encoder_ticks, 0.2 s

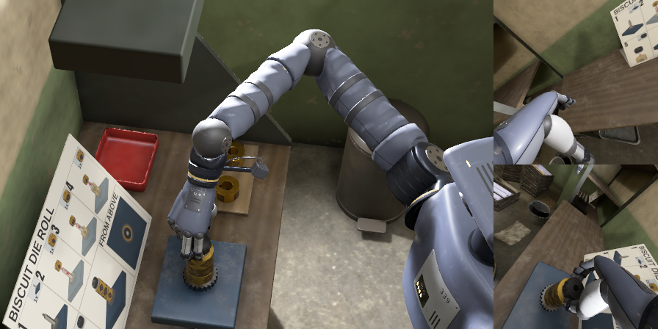R joints 120 66 -113 109 114 -56 -21, 497 -241 169, 0 -1 -100, 54 84 -1, 38, tips 16 20 125, 24 72 126, 6 73 125, -10 43 56, -22 42 51. L joints 98 60 -63 118 78 -97 54, 488 251 272, 0 0 -100, -100 0 0, 96, tips 15 12 123, 21 -106 124, 4 -106 125, -13 -107 122, -28 -104 102. Torso joints 527. Base. Camera 655 611 1520, -17 -59 -79, -97 24 3
3415,2804,761,3285,3349,1411,1812,38,16,20,125,24,72,126,6,73,125,-10,43,56,-22,42,51,3160,2733,1326,3392,2933,943,2661,96,15,12,123,21,-106,124,4,-106,125,-13,-107,122,-28,-104,102,527,0,0,2048

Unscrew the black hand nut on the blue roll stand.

3336,2750,826,3160,3520,1282,1459,23,17,53,113,22,54,121,6,56,119,-10,43,56,-21,41,51,3159,2733,1325,3391,2933,944,2660,96,15,12,123,21,-106,124,4,-106,125,-13,-107,122,-28,-104,102,527,0,0,2048
